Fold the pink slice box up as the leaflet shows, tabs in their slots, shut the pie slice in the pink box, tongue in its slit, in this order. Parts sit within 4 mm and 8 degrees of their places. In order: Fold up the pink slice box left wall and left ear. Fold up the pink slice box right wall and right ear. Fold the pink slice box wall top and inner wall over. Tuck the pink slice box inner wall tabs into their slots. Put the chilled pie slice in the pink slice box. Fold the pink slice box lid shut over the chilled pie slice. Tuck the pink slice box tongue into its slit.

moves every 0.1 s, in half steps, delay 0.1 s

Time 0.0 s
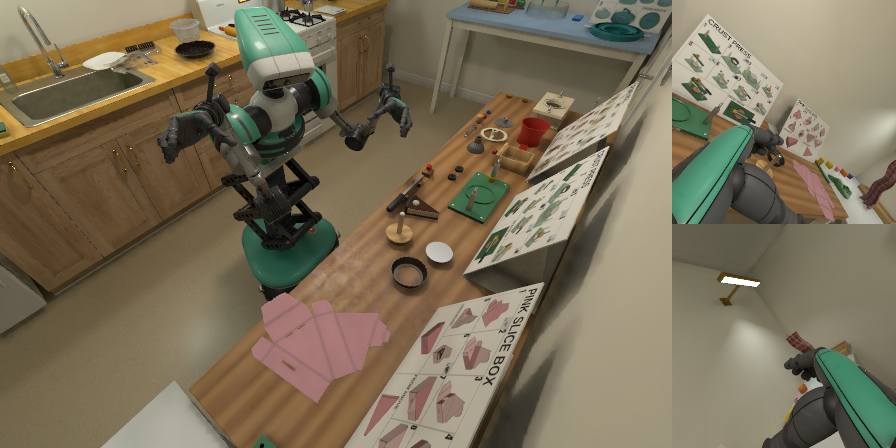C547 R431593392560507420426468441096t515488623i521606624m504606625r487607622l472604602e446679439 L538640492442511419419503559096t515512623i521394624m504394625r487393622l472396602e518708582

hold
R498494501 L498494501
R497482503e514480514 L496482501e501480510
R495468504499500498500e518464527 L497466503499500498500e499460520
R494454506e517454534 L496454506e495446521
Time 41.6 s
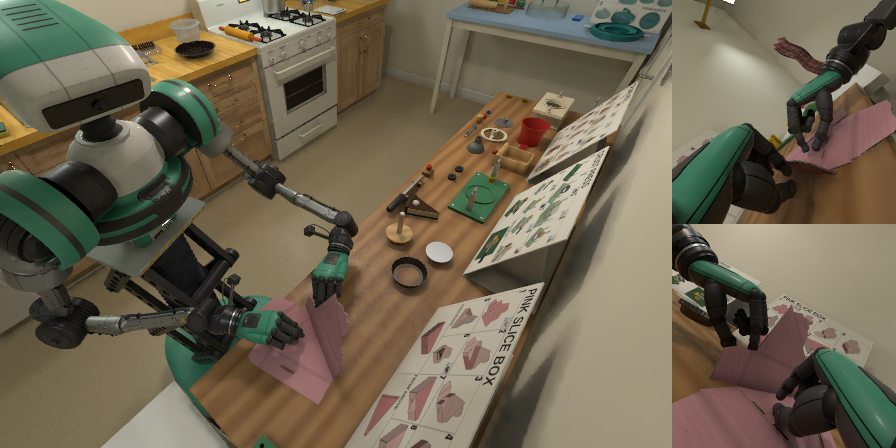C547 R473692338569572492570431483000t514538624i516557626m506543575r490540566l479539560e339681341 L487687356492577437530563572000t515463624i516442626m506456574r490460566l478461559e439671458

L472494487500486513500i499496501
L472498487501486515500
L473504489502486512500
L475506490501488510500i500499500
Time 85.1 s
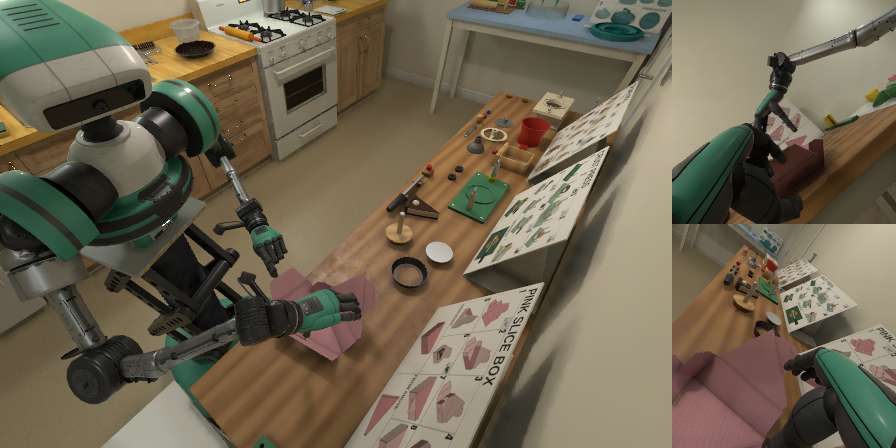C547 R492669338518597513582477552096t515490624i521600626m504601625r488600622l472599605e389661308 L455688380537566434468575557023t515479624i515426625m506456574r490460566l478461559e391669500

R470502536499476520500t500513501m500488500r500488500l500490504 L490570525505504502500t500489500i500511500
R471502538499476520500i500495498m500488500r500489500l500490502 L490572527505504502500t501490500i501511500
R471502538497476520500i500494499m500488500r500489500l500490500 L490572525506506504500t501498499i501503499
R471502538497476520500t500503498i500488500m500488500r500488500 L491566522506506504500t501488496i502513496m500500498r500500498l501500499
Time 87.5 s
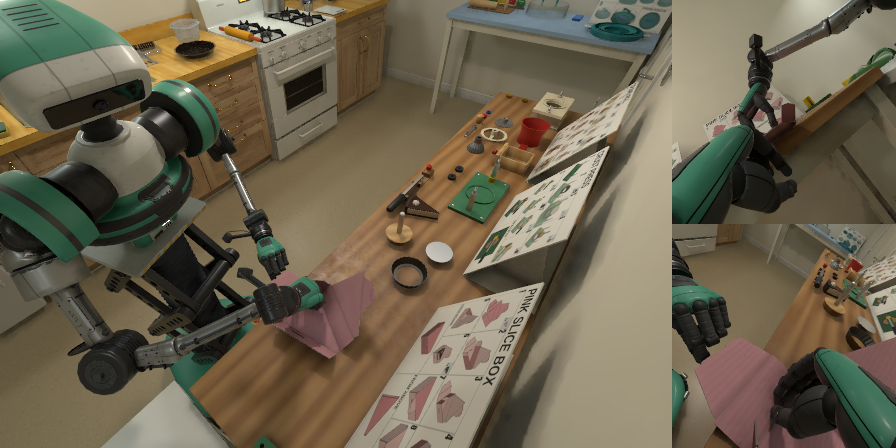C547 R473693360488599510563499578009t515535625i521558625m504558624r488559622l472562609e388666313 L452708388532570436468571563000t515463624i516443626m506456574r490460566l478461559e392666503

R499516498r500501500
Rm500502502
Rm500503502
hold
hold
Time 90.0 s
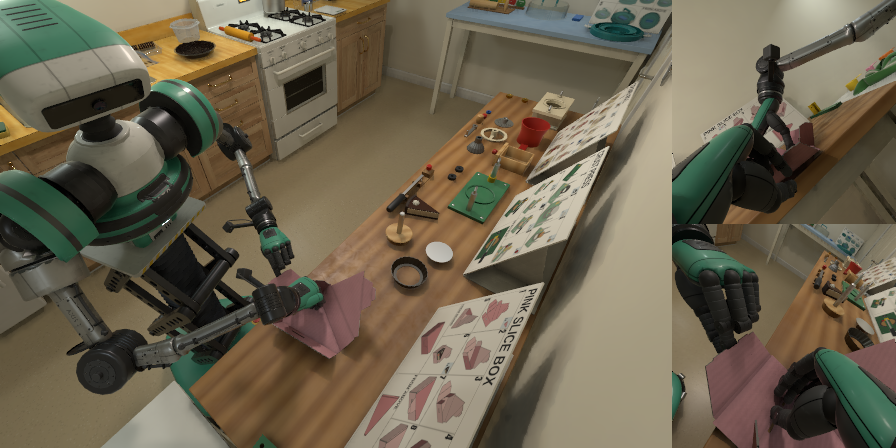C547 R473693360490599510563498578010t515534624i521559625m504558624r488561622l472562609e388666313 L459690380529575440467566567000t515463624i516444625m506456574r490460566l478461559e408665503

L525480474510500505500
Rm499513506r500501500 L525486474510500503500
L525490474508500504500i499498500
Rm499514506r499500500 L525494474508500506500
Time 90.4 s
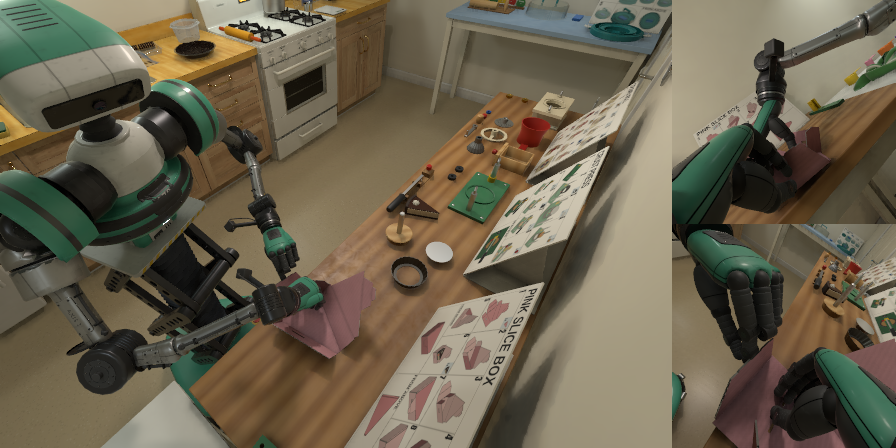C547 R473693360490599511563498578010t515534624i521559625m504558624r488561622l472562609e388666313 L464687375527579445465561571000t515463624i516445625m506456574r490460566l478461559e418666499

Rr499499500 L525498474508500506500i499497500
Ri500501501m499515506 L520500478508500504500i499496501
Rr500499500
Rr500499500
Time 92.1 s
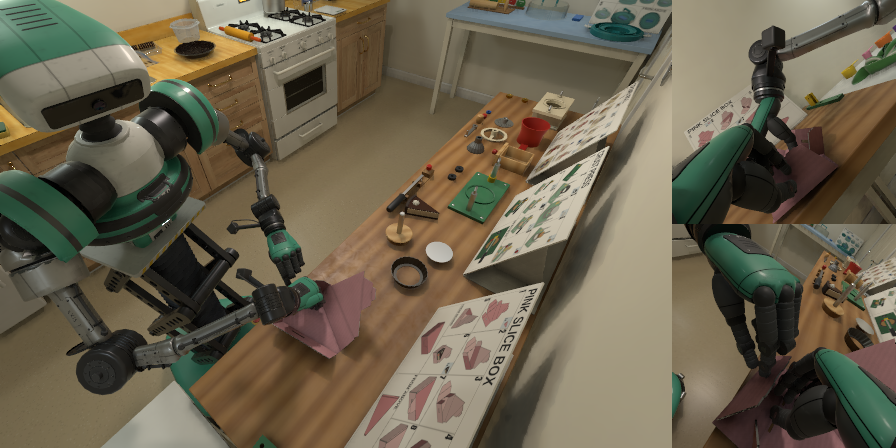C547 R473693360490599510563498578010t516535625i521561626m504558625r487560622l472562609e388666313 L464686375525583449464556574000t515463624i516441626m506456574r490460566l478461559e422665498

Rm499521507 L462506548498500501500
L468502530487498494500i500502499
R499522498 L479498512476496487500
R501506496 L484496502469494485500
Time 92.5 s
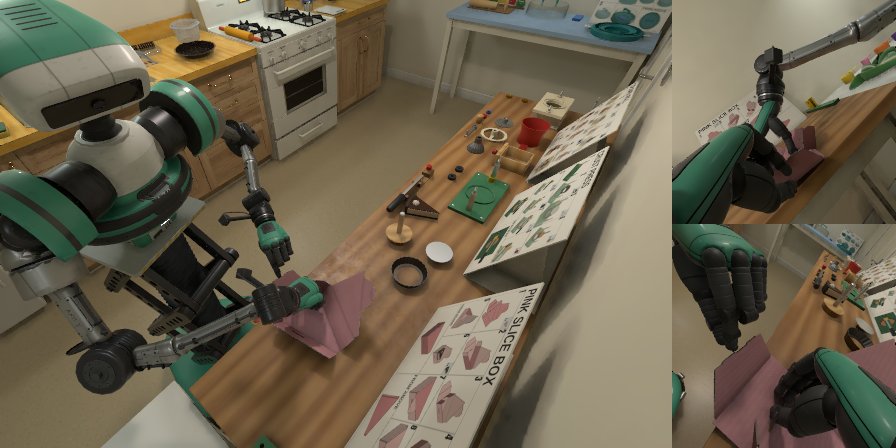C547 R473692360490599510563499578009t515535625i521560625m504559625r487560622l472562609e388666313 L457686381529576443466564569000t515463624i516443626m506456574r490460566l478461559e408663505

R504482494t498498499m499521507 L485496499469494485500
R515450484t500499499 L492498501481494490500
R527422473m499505501
R527424469t501500500m500486496 L500500500498500501500
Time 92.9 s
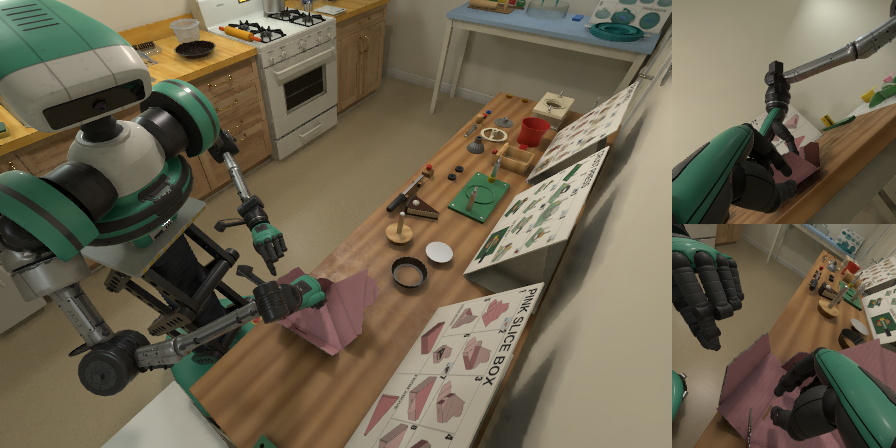C547 R476683357488599510563500578021t515534624i521560625m503578632r487560622l472562609e393662312 L455685381536565434469576557000t515463624i516443625m506456574r490460566l478461559e394667502

R523440470m501482494
R522452473m501486495 L500500500500500500500
R523456470502502499500
R529466462507512502500
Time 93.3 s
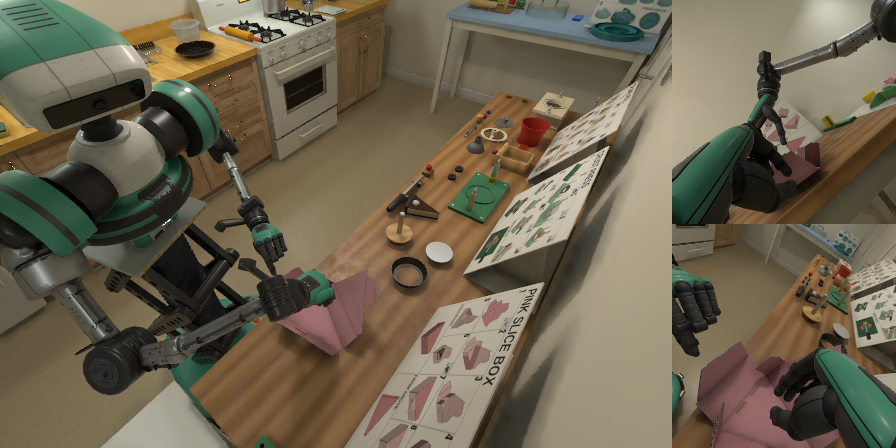C547 R481671351488599511563499577012t515534624i521560625m504560626r487560622l472562609e399656310 L455685381536565433469576557000t515463624i516443625m506456574r490460566l478461559e394667502

R536480451513522506500
R539488443516526509500
R541490443516528509500
R541490443516530509500
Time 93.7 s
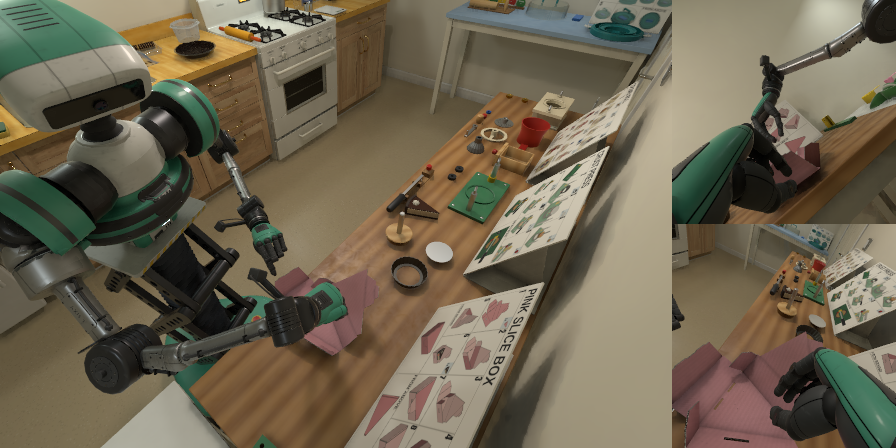C547 R489668340485596524576496565011t515534624i521560625m504560626r487560622l472562609e402652310 L455685381536565433469576557000t515463624i516443625m506456574r490460566l478461559e394667502

R540490445516530509500
R543496448515528507500
R547506453515528507500
R551516458517528507500
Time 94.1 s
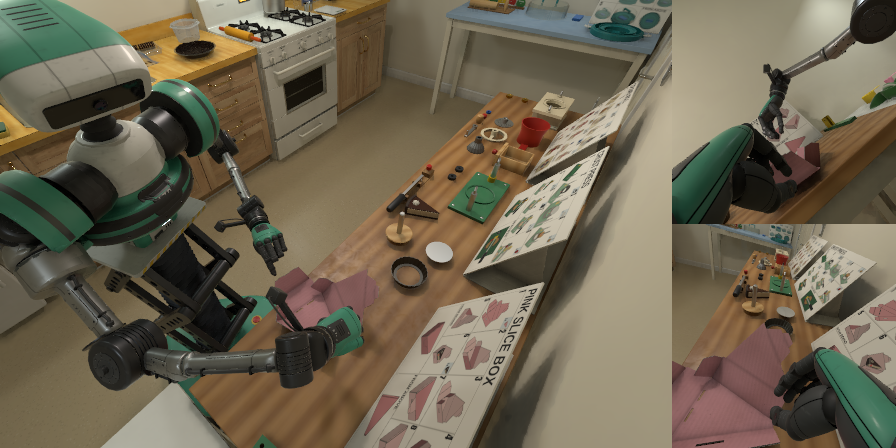C547 R499667329486591539588494546011t515534624i521560625m504560626r487560622l472562609e406647310 L455685381536565433469576557000t515463624i516443625m506456574r490460566l478461559e394667502

R549520465515528507500
R533514480508518506500
R513506493503508501500
hold
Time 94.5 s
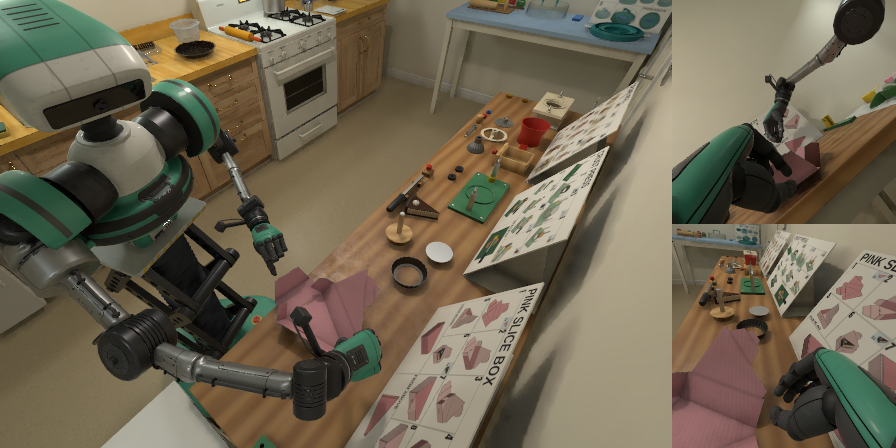C547 R506670325488587548594495534011t515534624i521560625m504560626r487560622l472562609e411643312 L455685381536565433469576557000t515463624i516443625m506456574r490460566l478461559e394667502

hold
R500500500
hold
L498500501
L496498501
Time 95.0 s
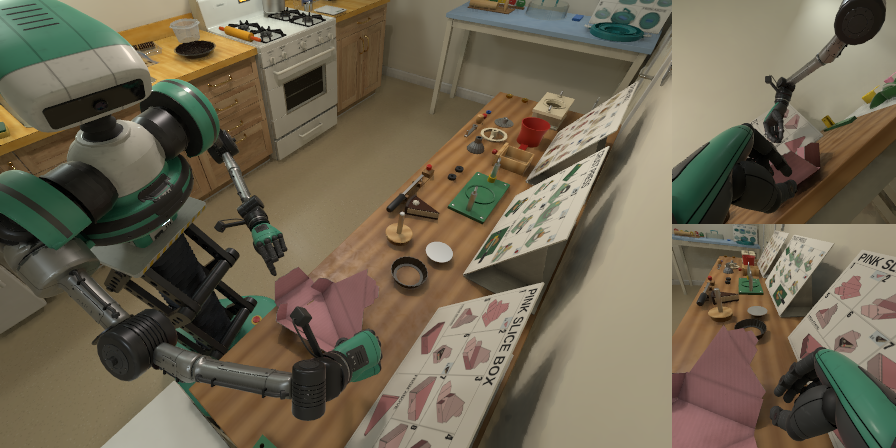C547 R506670325488587548594494533011t515534624i521560625m504560626r487560622l472562609e410644312 L455685381536565433469576557000t515463624i516443625m506456574r490460566l478461559e394667502

hold
hold
hold
Rt498486500i500507500m500507499r501508500l501511500
Rt496475500i500508500m500508499r501510501l500513501
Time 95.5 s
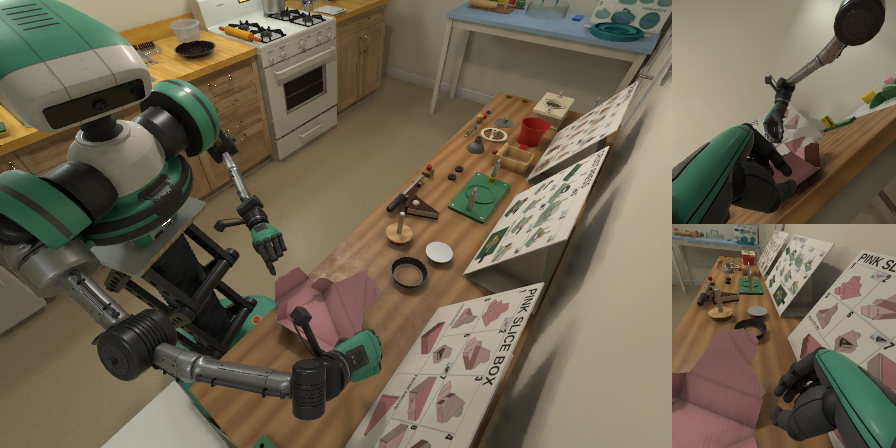C547 R506670325488587548594494533016t515531624i521561625m504561625r488562622l472565609e410644312 L455685381536565433469576557000t515463624i516443625m506456574r490460566l478461559e393667502

Rt495471501i499515502m500514504r501514503l501513500
Rt496475500i500515502m501514504r500514502l502513499
Rt497481498i500515501m501515503r500515501l502513498
Rt497482496i501515500m500515502r500515500l500513497
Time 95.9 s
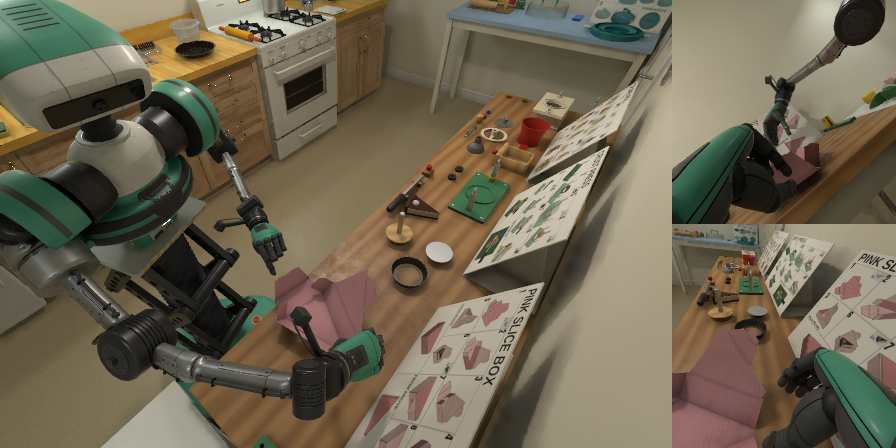C547 R506670325488587548594494533068t509497625i520580627m505579629r488580624l474584609e410644312 L455685381536565433469576557000t515463624i516443625m506456574r490460566l478461559e393667502

Rt498484495i501515499m500515501r499515500l499512497
Ri501515498m500516500r499515499l498512496
Ri501515497m500516499r499515497l498512495
Ri501515496m500516498r499515496l497511494
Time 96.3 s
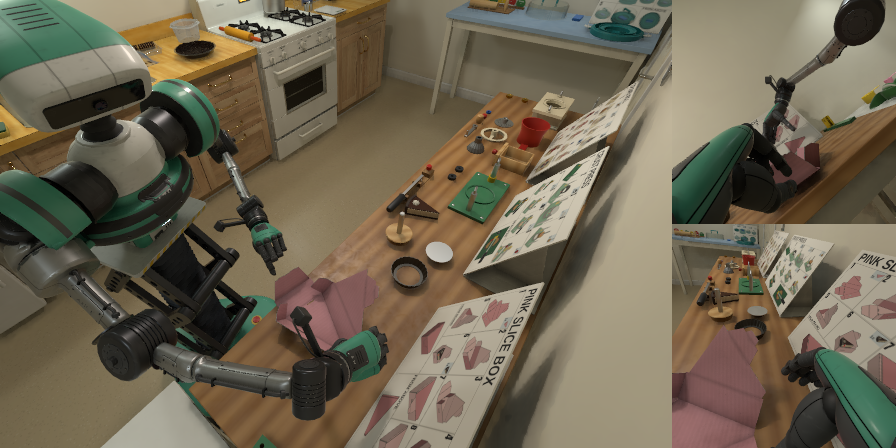C547 R506670325488587548594494533096t507482620i522600625m505600630r487600623l472599604e410644312 L455685381536565433469576557000t515463624i516443625m506456574r490460566l478461559e393667502

Ri501514495m500516497r499515496l498509495
Ri501514494m500514496r499513495
Ri501513493m500512495r499510496 Lt500508500i503493501
Ri501510495m500510495l499502499
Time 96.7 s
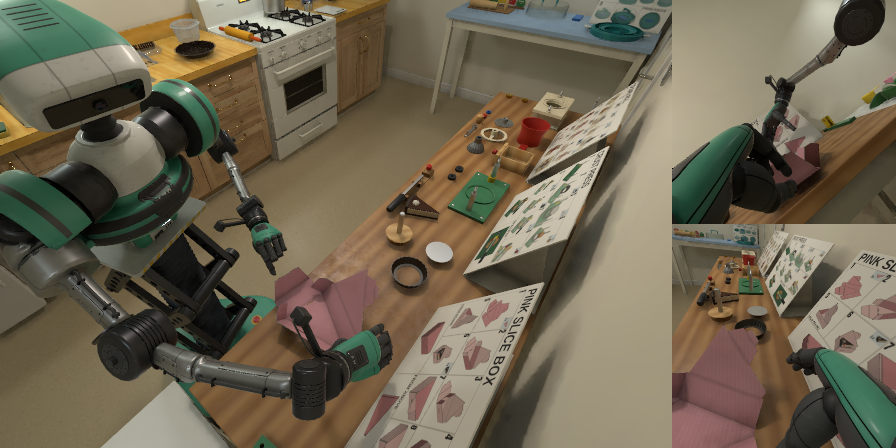C547 R506670325488587548594494533096t507481620i523618618m504619625r486618617l470608599e410644312 L455685381536565433469576557001t515465624i517442626m506456574r490460566l478461559e393667502

Rm500509495r500503499 Li503493500
Rl499502499 Li503493500
Rl500502499 Li502493500
Li501493499
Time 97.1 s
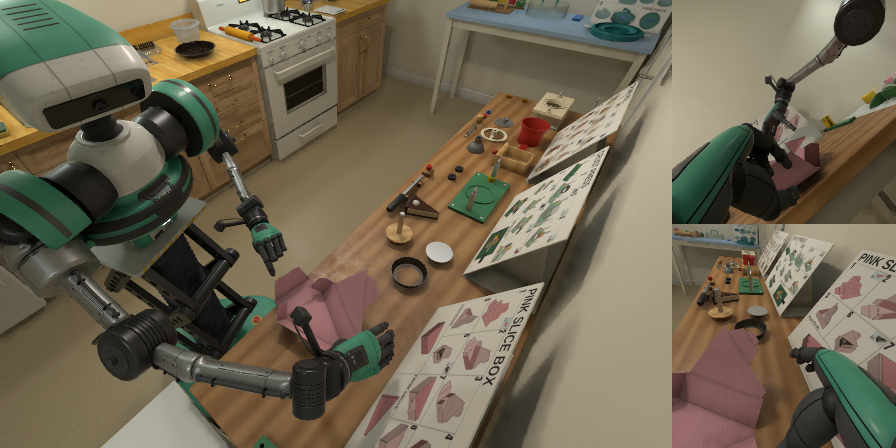C547 R506670325488587548594494533096t507481620i524624615m504628620r486621616l469611598e410644312 L455685381536565433469576557012t515471624i521432626m506456574r490460566l478461559e393667502

Li500493499
Li500494500
Li500496500
hold
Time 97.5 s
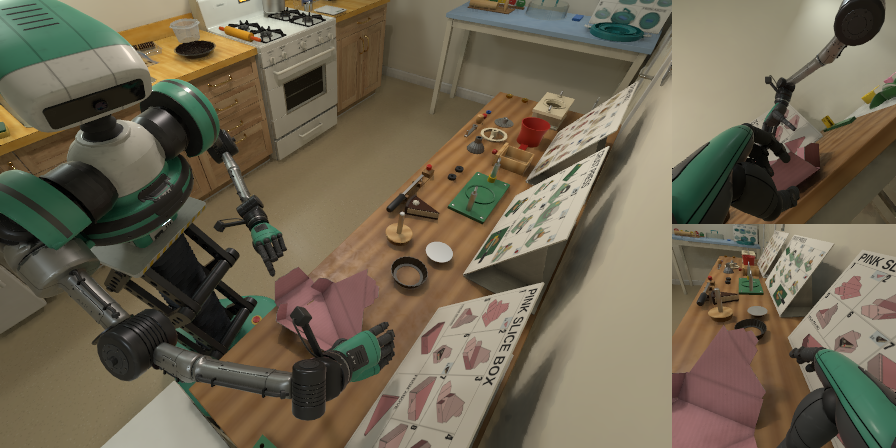C547 R506670325488587548594494533096t507481620i524624615m504628620r486621616l469612597e410644312 L455685381536565433469576557016t515471624i521424625m506456574r490460566l478461559e393667502

hold
R491494505490492491500t508512505i497472510m500473505r502480505l503489507
R483490512479486484500t508518505i497466510m500467505r502475505l503485509
R476488517476482481500i498472506r501480503l503487507
R477488519476482481500t502513501i500484501m500489500r500487501l501493503
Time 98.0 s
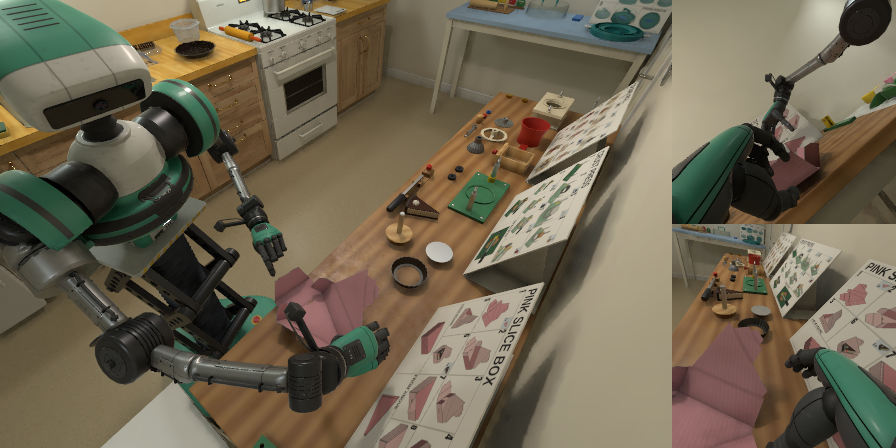C547 R504669326492592538591491540088t514494624i521595625m504600625r488599621l472600605e406647311 L455685381536565433469576557017t515471624i521424625m506456574r490460566l478461559e393667502

R477490519476482481500t500509500i500487500m500490500r500487500l500493503
R477490519476482481500t500508499i500487500m500488500r500488500l500492503
R478492516476482481500t500507499i500488500m500488500r500488500l500487502
R479492518479484482500t500509500i500488500m500488500r500488500l500486501
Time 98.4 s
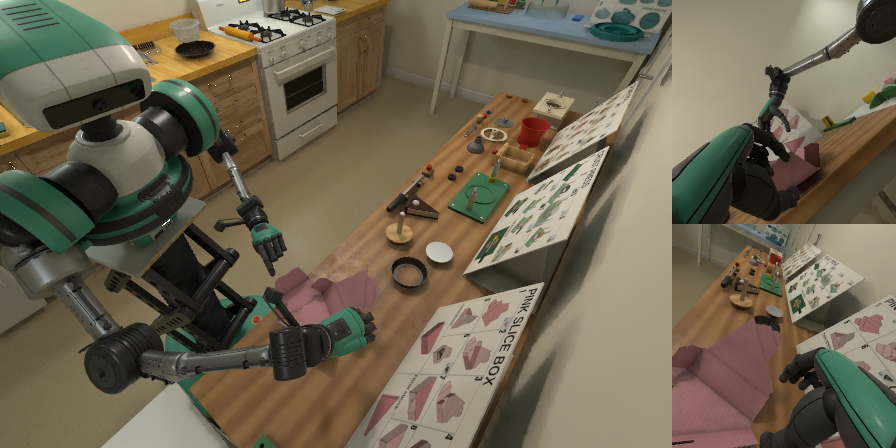C547 R499667329503598520583487554059t515507624i521577625m504585625r488584621l472589609e401651308 L455685381536565433469576557017t515471624i521424625m506456574r490460566l478461559e393667502

R478496521488490490500t500511500i500489500m500488500r500488500l500489500
R478502527t500511500i500488500m499488500r500488500l500489500
R480506528t500510500i500495500m499488500r500488500l500489500
R480508528t500510500i500495500m500488500r500490500l500489500
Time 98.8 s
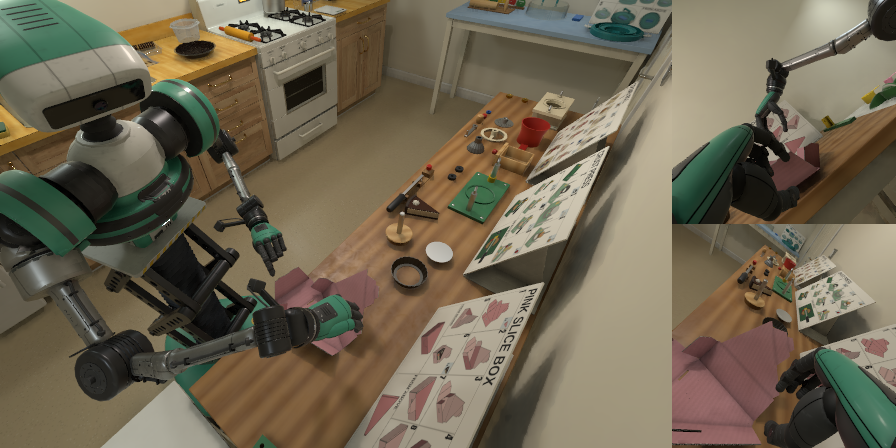C547 R495666334508599513579486560032t515520624i521563625m504570625r488568622l472572609e397655307 L455685381536565433469576557017t515471624i521424625m506456574r490460566l478461559e393667502

R482516528t500510500m500495500r500495500l500495500
R486524526t500508500i500499500m500498500r500497500l500495500
R489528527t501507498i500495499m500497499
R490532527t500501500i500499500m500497500
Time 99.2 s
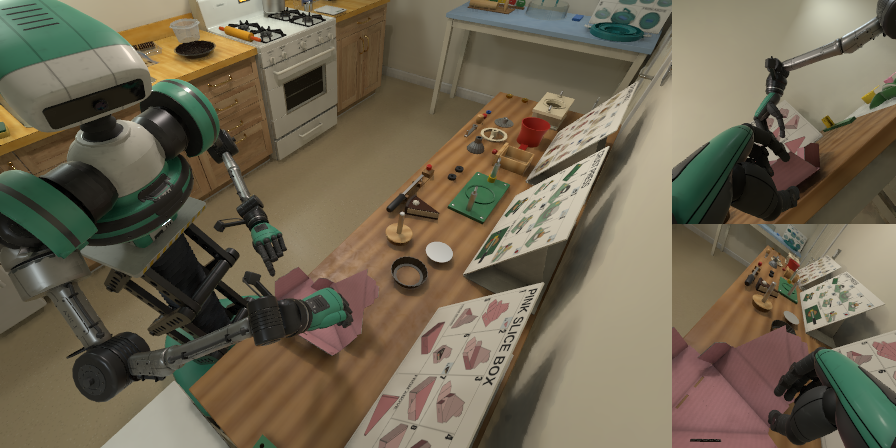C547 R491671340508599513579486560016t515531624i521560625m504562625r488560622l472563609e393658308 L455685381536565433469576557017t515471624i521424625m506456574r490460566l478461559e393667502

R493550522t500501500m500499500
R495566517t501511497i500495498m500498499
R497560510t500501500i500501500m500499500
R499544503t500502500i500499500m500499500
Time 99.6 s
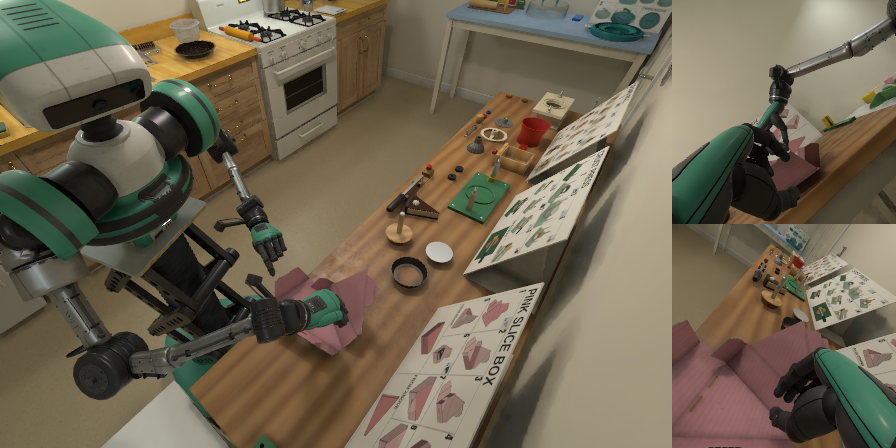C547 R490682344508599513579486560005t516538623i521555624m504559625r488560622l472562609e390663311 L455685381536565433469576557017t515471624i521424625m506456574r490460566l478461559e393667502

R500536500t500507498i500497499m500497499
R500534500t499498501i500502500m500501500
R500528500i500504501
R500522500m500502501
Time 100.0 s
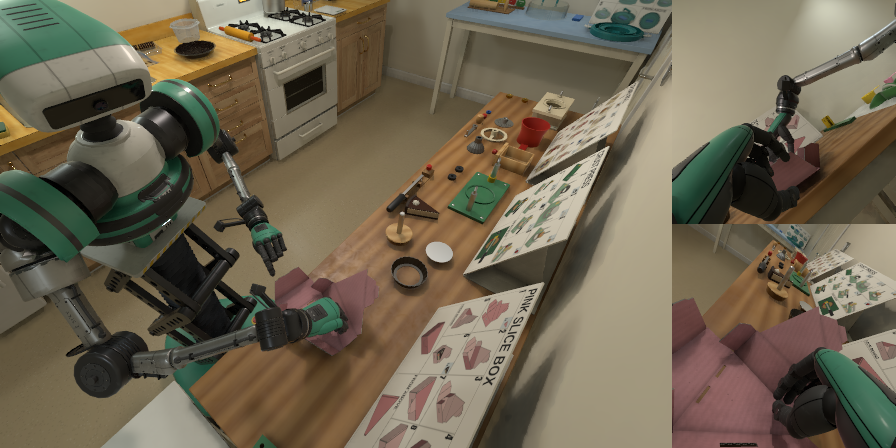C547 R490690344508599513579486560005t515538623i521557624m504558625r488560622l472562609e388665312 L455685381536565433469576557017t515471624i521424625m506456574r490460566l478461559e393667502

R500518500
R500518500
hold
R498512501
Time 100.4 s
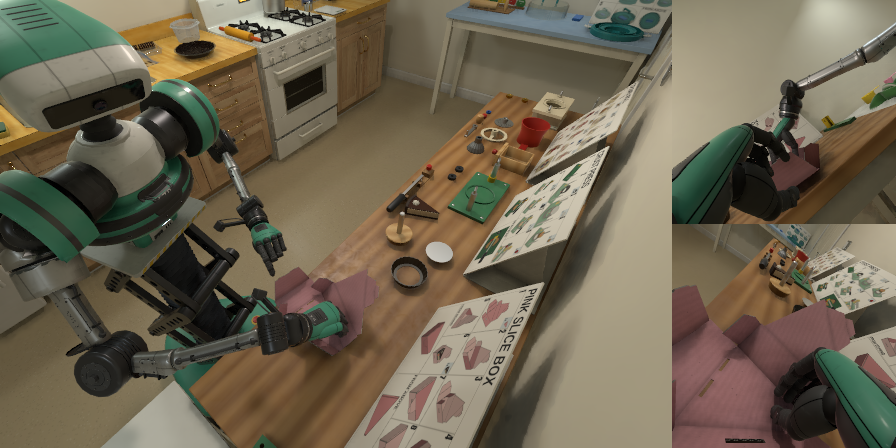C547 R490692344508599513579485560010t515535624i521559625m504560625r488560622l472562609e388665312 L454685381536565433469576557017t515471624i521424625m506456574r490460566l478461559e393667502

Rt500498501
hold
R500512500t500497501
R498512494
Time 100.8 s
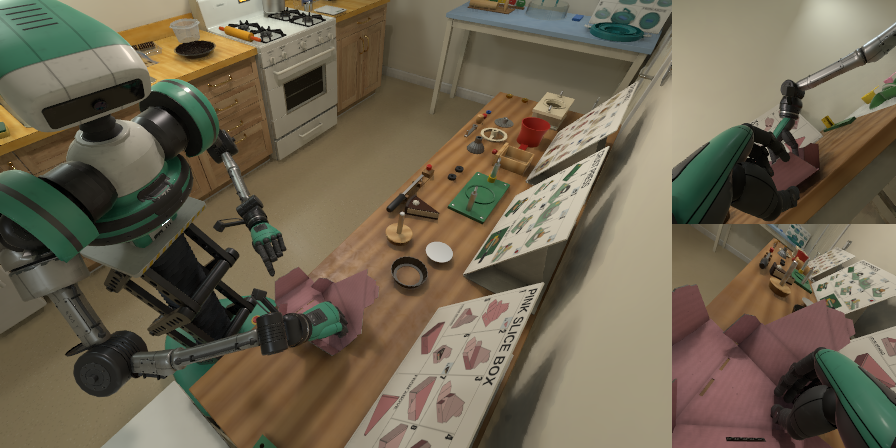C547 R490692344508599513579486560009t515536624i521559625m504560625r488560622l472562609e388665312 L454685381536565433469576557017t515471624i521424625m506456574r490460566l478461559e393667502

R495512487 L501500497
R489512476t499495501 L497502486
R485510465t498493502 L493506475
R483508459t497491503 L491506469
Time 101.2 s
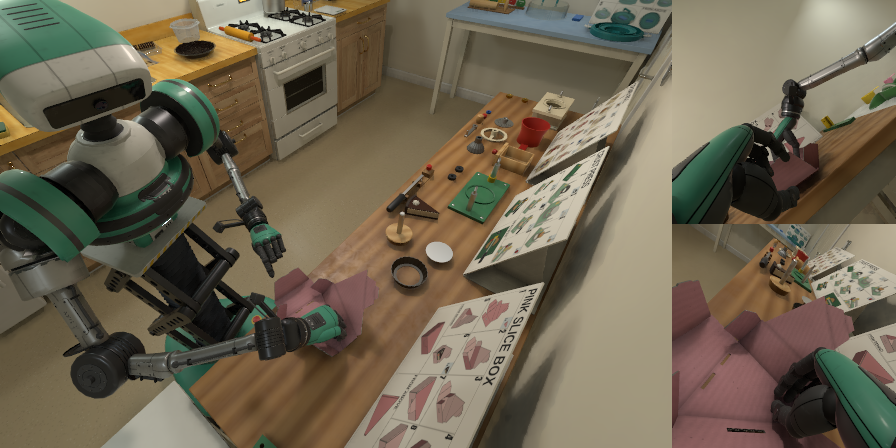C547 R489693340508599513579485560005t517540623i521559625m504560625r488560622l472562609e386665310 L454686379536565433469576557017t515471624i521424625m506456574r490460566l478461559e393669500

R483508459t496489503 L490506467
R486508467t496488503 L490506467
R489510476t495486503 L492506471
R495510485t495486503 L496504482
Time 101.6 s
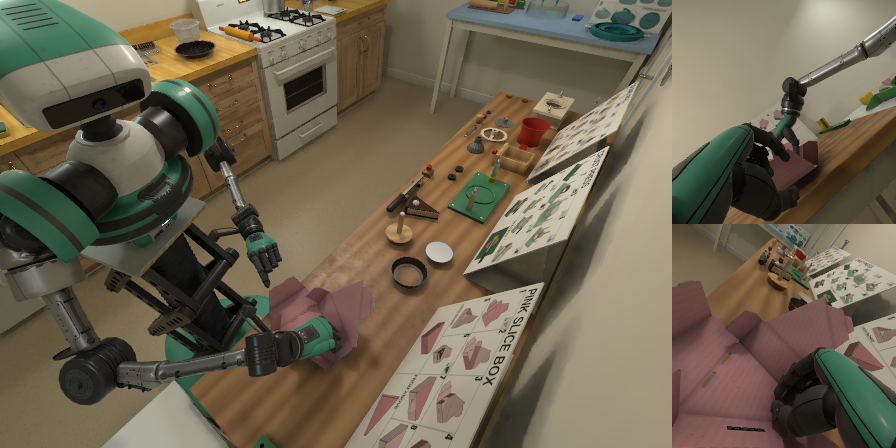C547 R486693334508599514579485560005t517539623i521559625m504560625r488560622l472562609e383664308 L452687372536565434469576557017t515471624i521424625m506456574r490460566l478461559e392673494

Rt495485503
Rt495484503
Rt495485502
L506500498
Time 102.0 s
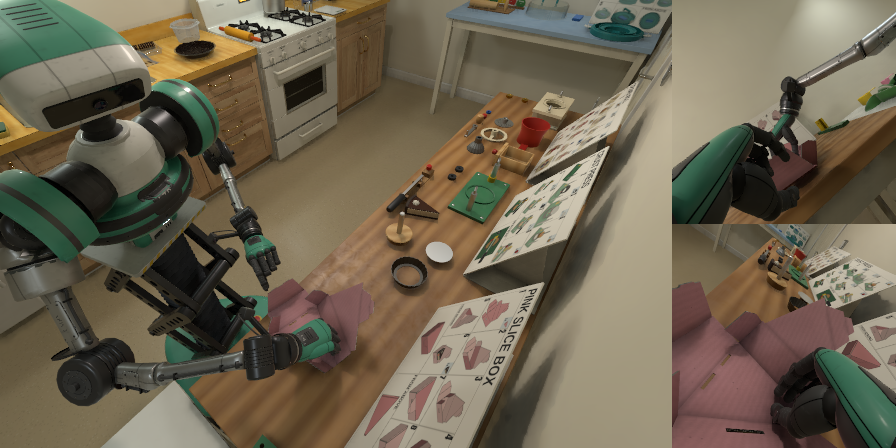C547 R486692333508599513579485560008t516536624i521559625m504560625r488560622l472562609e383664308 L451687372536565433469576557017t515471624i521424625m506456574r490460566l478461559e392673494

Rt495485502 L525502498500502500500
Rt495485503 L545506496500504500500
L547502483
Rt496486502 L538494469
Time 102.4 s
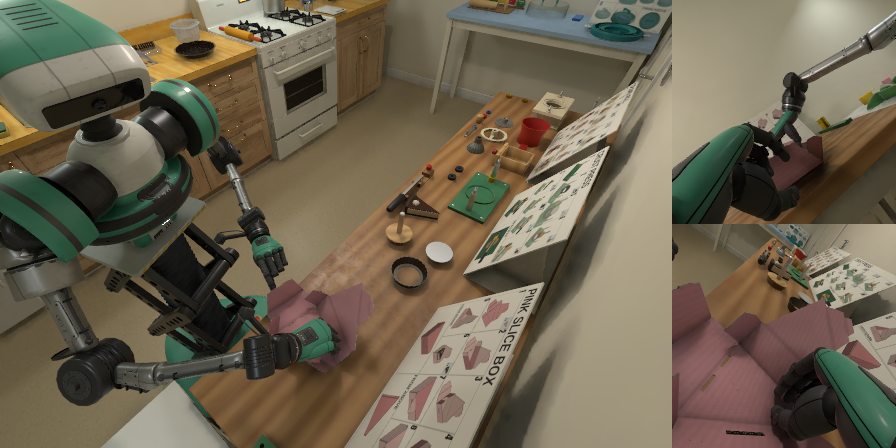C547 R486692333508599513579485560011t515534625i521559625m504560625r488560622l472562609e383664308 L459688370535565433470576558017t515471624i521424625m506456574r490460566l478461559e401673493

Rt496486502 L531488461
L531486461
L529486462
L530488464
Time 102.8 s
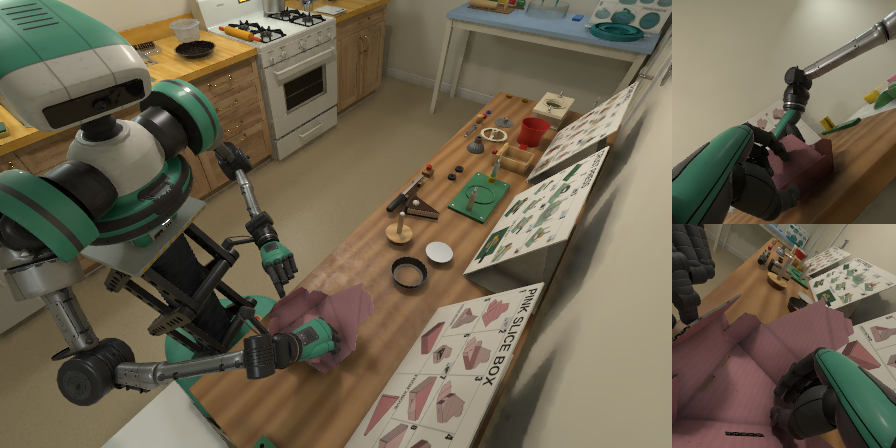C547 R486692333508599513579485560011t515534625i521559625m504560625r488560622l472562609e383664308 L465685362535565433470576558016t515471624i521424625m506456574r490460566l478461559e409676486

L526490467503500501500i501499501
L525492470i501498501
L523496470505500502500
Rt497487502 L522498471505500502500t500499500
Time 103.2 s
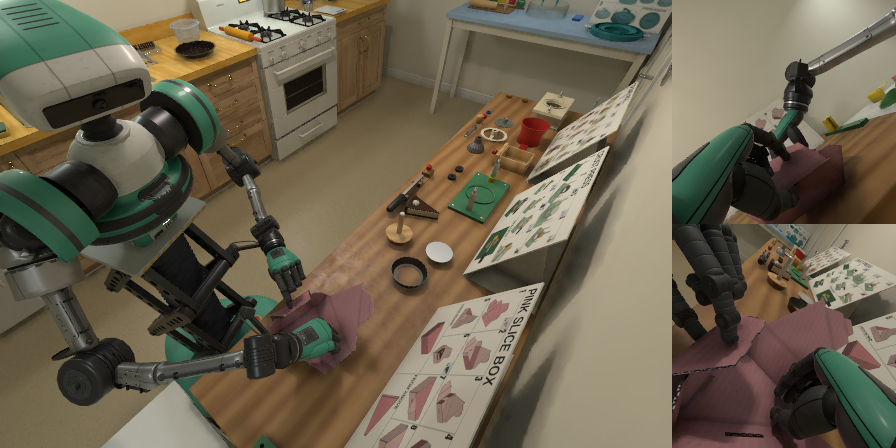C547 R486692333508599513579485560011t514534625i521559625m504560625r488560622l472562609e383664308 L471684356534567434469574559018t515472624i522422626m506456574r490460566l478461559e417677480

L520500474i500501500
L519500476i499501499
Rt497487501 L514500485t500498499
hold
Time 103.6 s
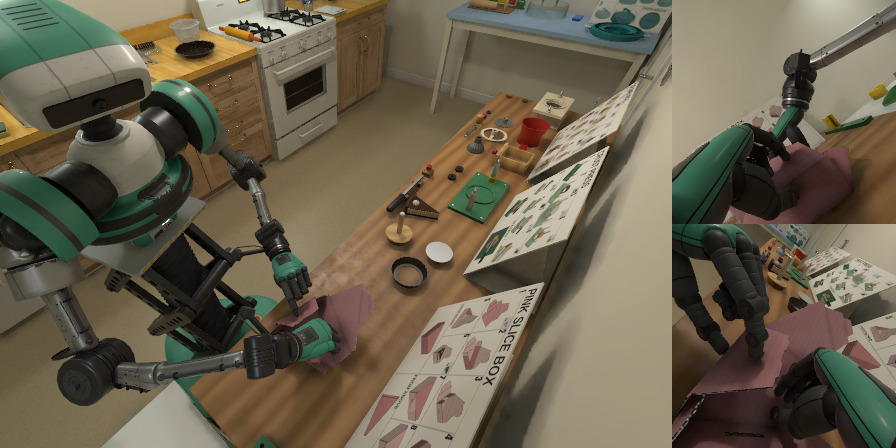C547 R486692333508599513579485560011t515534625i521559625m504560625r488560622l472562609e383664308 L474683352534568435468574560017t515471624i521423625m506456574r490460566l478461559e421677476

hold
L501500497
L499500498t500497499
L489500504t500496499
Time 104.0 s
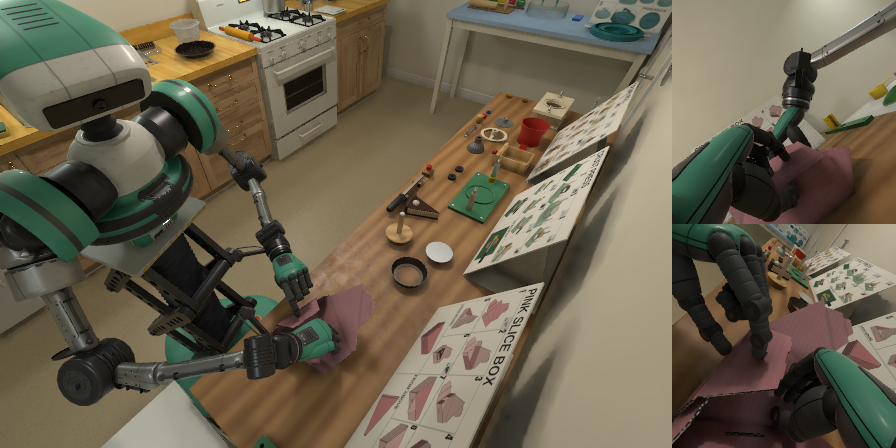C547 R486692333508599513579485560012t514533624i521559625m504560625r488560622l472562609e383664308 L474683352534568435468574560016t515471624i521423625m506456574r490460566l478461559e421677476

L479500512t500496499
Rt498488503 L474502522499500498500t500497500
Rt498489503 L475502530497500499500t499501501i500501500
L474502533496500499500t499503501
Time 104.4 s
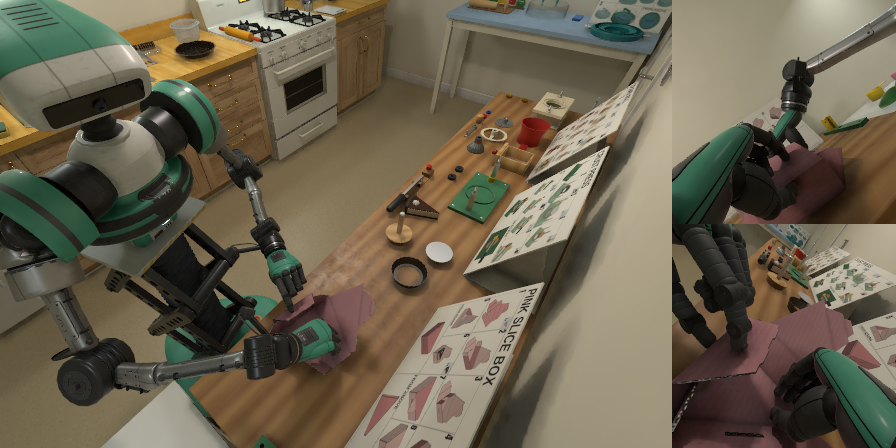C547 R486692333508599513579485560011t515533625i521559625m504560625r488560622l472562609e383664308 L469683357534567434469574559013t515467624i521423625m506456574r490460566l478461559e415677481

L472504534496500499500i501502501
L474504533i501501501
R497512497 L477504530t500501500i500499500
R497504497 L481502524t500501500i499499499
